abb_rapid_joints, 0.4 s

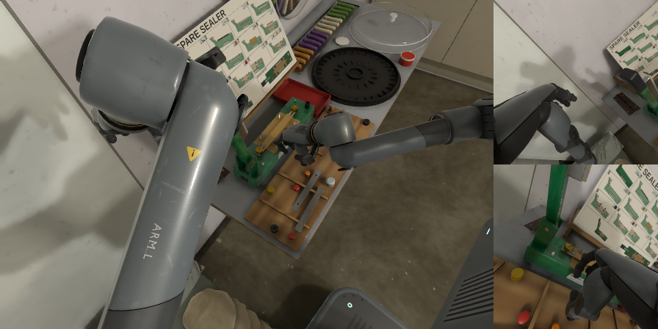R joints 19 50 -49 112 11 -66 68, 551 -181 932, 3 1 -100, 100 -8 2, 12, tips 18 25 107, 26 65 108, 6 44 73, -13 40 65. L joints 66 64 -35 117 65 -96 59, 583 167 1312, 0 0 -100, -100 0 0, 96, tips 17 13 122, 29 -106 123, 6 -107 125, -18 -107 121. Torso joints 782. Base. Camera 268 260 1660, 41 -37 -83, -74 -67 -7
T_ROB_R: MoveAbsJ [19.3,49.6,-49.2,112.0,11.2,-65.9,67.6], vmax, fine, tool0;
T_ROB_R: g_MoveTo 12.4;
T_ROB_R: Set_thumb [17.6,25.2,106.8];
T_ROB_R: Set_index [25.6,64.5,107.9];
T_ROB_R: Set_middle [5.6,43.8,73.2];
T_ROB_R: Set_ring [-13.1,40.3,65.4];
T_ROB_L: MoveAbsJ [65.6,63.5,-35.4,117.5,64.9,-96.5,58.5], vmax, fine, tool0;
T_ROB_L: g_MoveTo 96.0;
T_ROB_L: Set_thumb [16.9,12.7,122.0];
T_ROB_L: Set_index [29.1,-106.0,123.5];
T_ROB_L: Set_middle [5.6,-106.9,124.6];
T_ROB_L: Set_ring [-18.0,-107.0,121.0];
Set_torso [782.2];
Set_base [0.0,0.0,0.0];

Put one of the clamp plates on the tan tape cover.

T_ROB_R: MoveAbsJ [12.0,47.6,-54.7,120.7,0.7,-71.1,72.1], vmax, fine, tool0;
T_ROB_R: g_MoveTo 13.8;
T_ROB_R: Set_thumb [16.6,25.2,107.8];
T_ROB_R: Set_index [25.6,67.5,108.9];
T_ROB_R: Set_middle [5.6,43.8,75.2];
T_ROB_R: Set_ring [-13.1,40.1,66.8];
T_ROB_L: MoveAbsJ [65.6,63.5,-35.5,117.5,64.9,-96.4,58.5], vmax, fine, tool0;
Set_base [0.0,-0.1,0.0];
